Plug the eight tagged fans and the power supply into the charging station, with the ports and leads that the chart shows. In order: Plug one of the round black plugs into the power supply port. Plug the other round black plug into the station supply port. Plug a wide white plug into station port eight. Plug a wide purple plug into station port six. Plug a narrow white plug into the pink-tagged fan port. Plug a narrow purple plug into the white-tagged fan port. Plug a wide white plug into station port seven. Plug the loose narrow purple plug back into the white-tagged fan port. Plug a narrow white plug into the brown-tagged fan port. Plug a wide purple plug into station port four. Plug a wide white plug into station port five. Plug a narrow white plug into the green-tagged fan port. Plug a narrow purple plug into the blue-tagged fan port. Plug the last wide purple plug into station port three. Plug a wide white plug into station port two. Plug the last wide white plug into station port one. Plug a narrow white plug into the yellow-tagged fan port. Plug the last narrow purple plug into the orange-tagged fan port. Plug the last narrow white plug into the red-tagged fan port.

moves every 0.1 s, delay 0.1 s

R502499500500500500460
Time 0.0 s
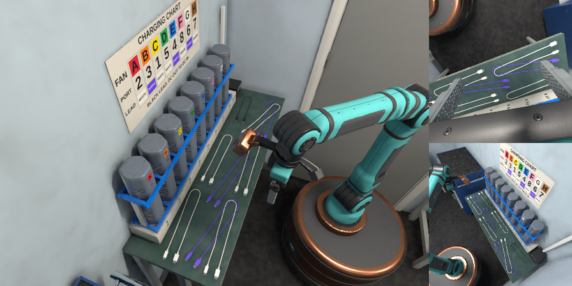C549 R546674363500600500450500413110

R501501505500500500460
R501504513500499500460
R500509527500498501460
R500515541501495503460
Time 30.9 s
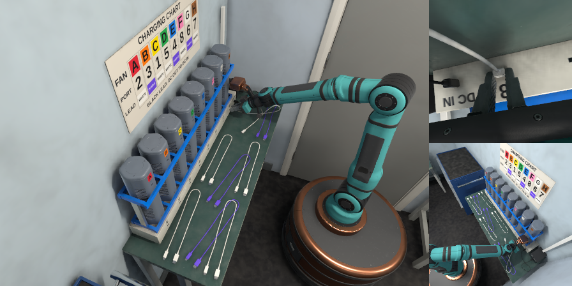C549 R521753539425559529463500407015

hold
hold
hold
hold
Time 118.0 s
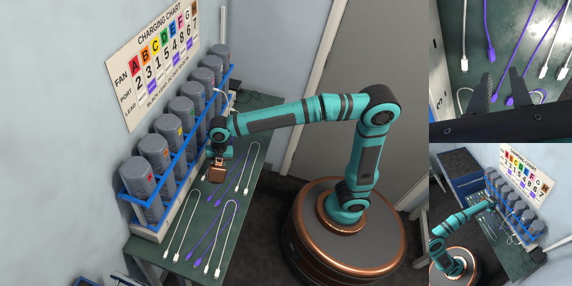C549 R502745428500599485600500497026

R500509508469509503500
R498508509469509504500
R497508510470509504500
R497508510471508505500
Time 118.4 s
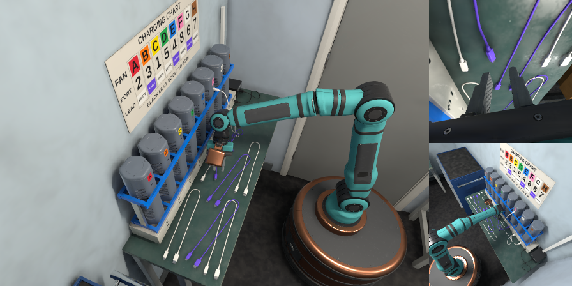C549 R502749431492585447599500485026

R497507509474507505500
R497506508478506505500
R498504506484505504500
R499503504490503502500
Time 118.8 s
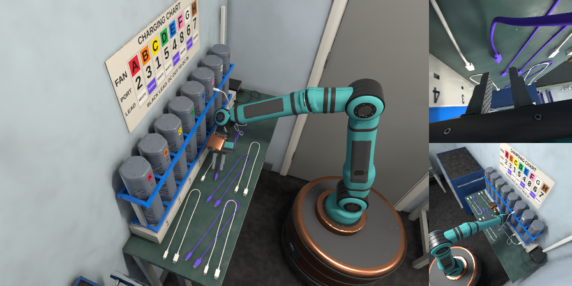C549 R500752434482564425597500477026

R500501502495502501500
R501499501
hold
hold
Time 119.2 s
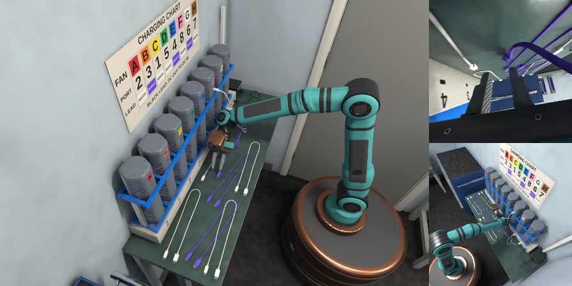C549 R500753435479559422597499474026

hold
hold
R502499499502502500503
R503499498505504499500
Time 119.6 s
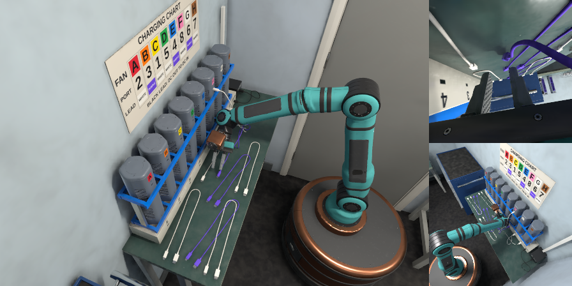C549 R500752435479559422597500474026

R505498497509508498500
R506498496512510496500
R506498496514512495500
R506498496513511495500
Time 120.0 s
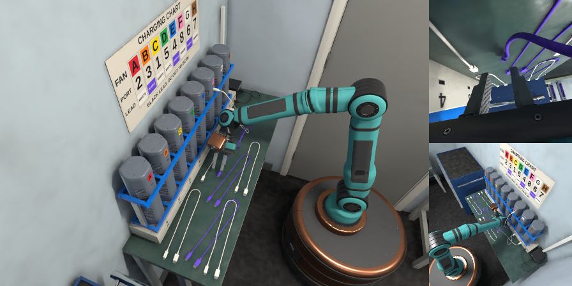C549 R501752434475566429594500467029

R505499498510509496500
R504499499507506498500
R502499499504503499500
hold
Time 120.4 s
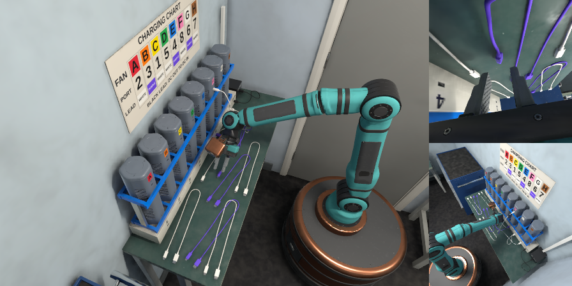C549 R503753433472576442590500456029

hold
hold
R503504501499503500495
R504510501499506501500
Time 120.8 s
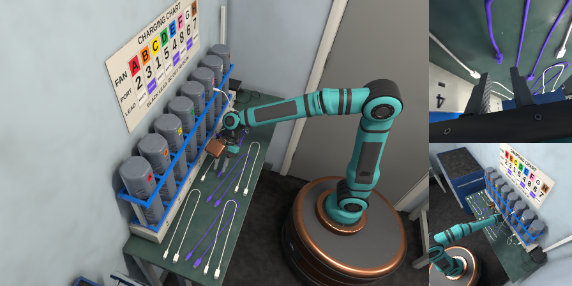C549 R503752433471577443589500455029

R504513502499507501500
R503512501499506501500
R502510501
R501507500
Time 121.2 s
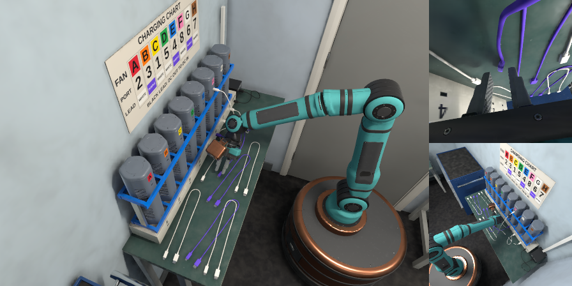C549 R504756433467576444586500449024

R500503500500501500500
hold
hold
hold
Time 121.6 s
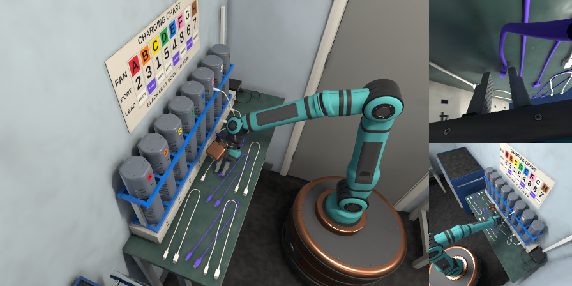C549 R503759433466576445585500447024

hold
hold
R503499500498501502500
R504499500496502503492
